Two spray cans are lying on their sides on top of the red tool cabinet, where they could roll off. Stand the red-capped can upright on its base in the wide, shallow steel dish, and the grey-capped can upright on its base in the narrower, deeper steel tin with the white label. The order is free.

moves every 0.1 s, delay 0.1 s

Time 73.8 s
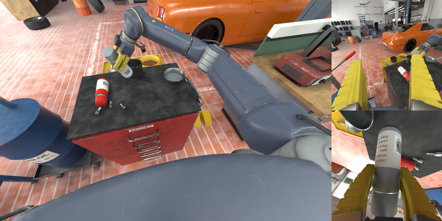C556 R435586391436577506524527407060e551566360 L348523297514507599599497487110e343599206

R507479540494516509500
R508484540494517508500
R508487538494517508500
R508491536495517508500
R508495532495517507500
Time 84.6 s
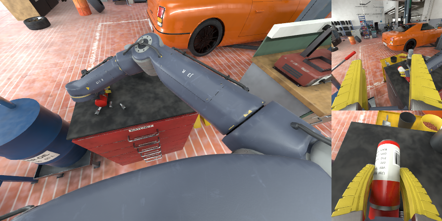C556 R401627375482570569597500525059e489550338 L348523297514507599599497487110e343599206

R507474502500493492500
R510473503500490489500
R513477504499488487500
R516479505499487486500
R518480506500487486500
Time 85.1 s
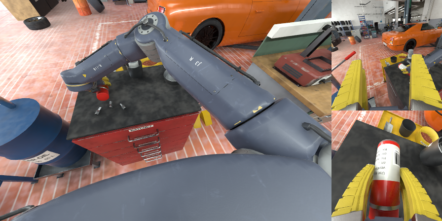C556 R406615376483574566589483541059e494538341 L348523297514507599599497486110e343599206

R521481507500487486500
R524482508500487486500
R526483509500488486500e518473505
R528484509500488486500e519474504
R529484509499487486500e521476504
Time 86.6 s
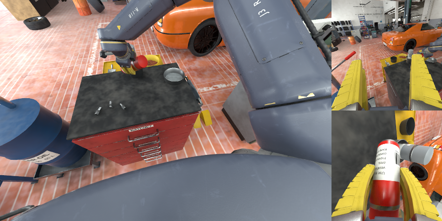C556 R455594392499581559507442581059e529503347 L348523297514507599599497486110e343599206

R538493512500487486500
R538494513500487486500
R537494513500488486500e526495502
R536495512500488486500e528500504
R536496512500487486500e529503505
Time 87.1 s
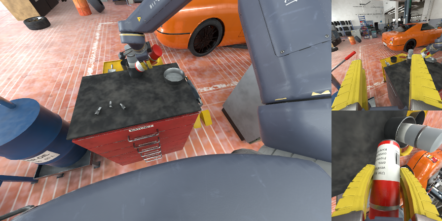C556 R476591399505581559473445579059e542497347 L348523297514507599599497486110e343599206

R535497511500487486500e530506506
R534498511500487486500e528505504
R533499511500488486500e525505503
R531499510500488486500e522503502
R529500509500487486500e519501500
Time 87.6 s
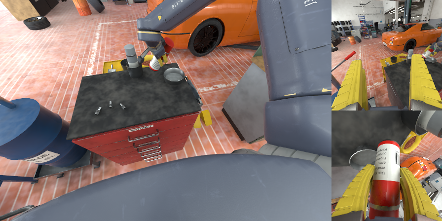C556 R494590405512579560441456568059e558499349 L348523297514507599599497486110e343599206

R528500509500487486500e519503500
R526501508501487486500e516502500
R524503508500487486500e514503500
R520503507500487486500e513505501
R518504506500488487500
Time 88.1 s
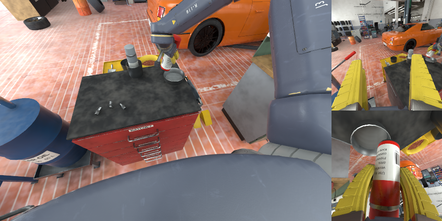C556 R508591410516575564417475550059e568501350 L348523297514507599599497487110e343599206

R516505505500488487500e506501500
R512504504500489488500e506504501
R510505503500490490500e505506502
R507505502501492492500e502503501
R504506501501494493500
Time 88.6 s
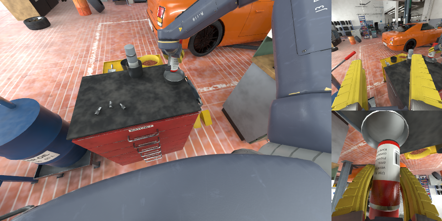C556 R515594412518572567405494532059e572503350 L348523297514507599599497487110e343599206

R502505500500496495500
hold
hold
hold
hold
R500510500
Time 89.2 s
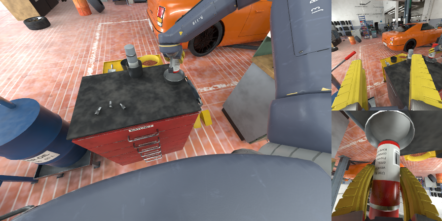C556 R516596412519570569404500527059e571504350 L348523297514507599599497487110e343599206

R500522500499500500500
R500527500
R500524499
R500520499
R499517499
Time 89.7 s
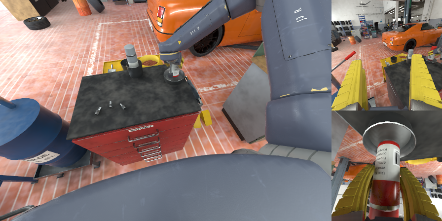C556 R516607412519571568404500527059e569512354 L348523297514507599599497487110e343599206

R499512500
R500507500
R500503499
R500501499
hold
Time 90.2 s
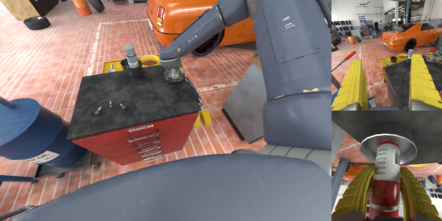C556 R516612412519571568404500527059e568514355 L348523297514507599599497487110e343599206

hold
R500500500500500500533
hold
R500499500
hold
hold
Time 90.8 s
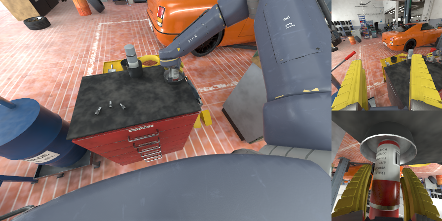C556 R516612412519571568404500527081e568514355 L348523297514507599599497487110e343599206

R500499499
R498491491
R495482482
R493472475
R492467471
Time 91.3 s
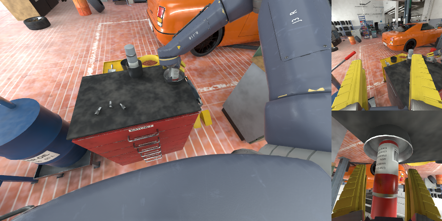C556 R515607407519571568404500527096e568510354 L348523297514507599599497487110e343599206

R491464469
R491464469
R492467473
R494470477
R495476482
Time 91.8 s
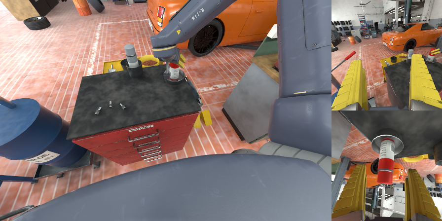C556 R510588392519571568404500527096e567495346 L348523297514507599599497487110e343599206

R496481486
R498490493
R499497498
R500500500
hold
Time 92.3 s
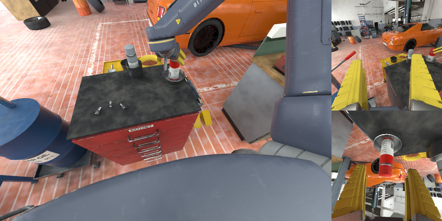C556 R509582387519571568404500527096e567488342 L348523297514507599599497487110e343599206

hold
hold
hold
hold
hold
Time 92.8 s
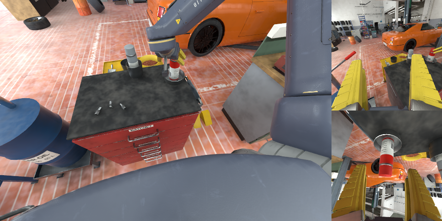C556 R509582387519571568404500527096e567488342 L348523297514507599599497487110e343599206

hold
hold
hold
hold
hold
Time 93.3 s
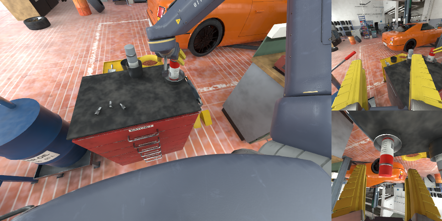C556 R509582387519571568404500527096e567488342 L348523297514507599599497487110e343599206

done
